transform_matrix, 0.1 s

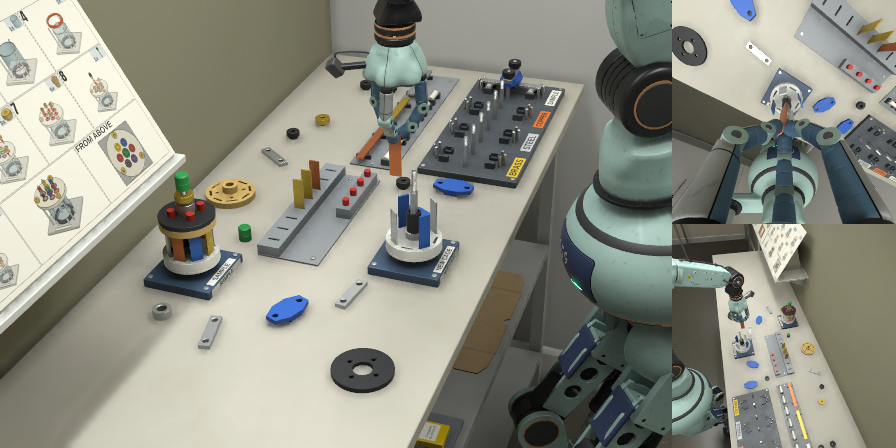R 366 2 246, 1 -1 -100, -49 -87 0, 0, tips 0 -10 146, 6 4 145, -6 4 145. Base. Camera 636 1422 977, -10 -84 -52, -99 15 -4
matrix: 0.870 -0.493 0.008 0.366 -0.493 -0.870 -0.005 0.002 0.010 0.000 -1.000 0.246; gripper: 0.000; thumb: 0.000 -0.010 0.146; index: 0.006 0.004 0.145; middle: -0.006 0.004 0.145
base: 0.000 0.000 0.000

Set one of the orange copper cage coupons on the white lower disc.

matrix: 0.870 -0.494 0.002 0.352 -0.494 -0.870 0.002 0.019 0.001 -0.002 -1.000 0.209; thumb: 0.000 0.004 0.138; index: -0.003 -0.007 0.138; middle: 0.002 -0.006 0.139
